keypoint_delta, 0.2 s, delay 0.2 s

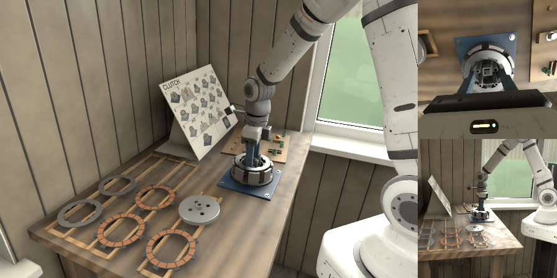R 140 429 745, 0 100 1, 43 -1 90, 56. Base. Camera 507, 0 44 90, 100 -1 0

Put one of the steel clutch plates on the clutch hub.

R500503500499499495502499504 B500500500
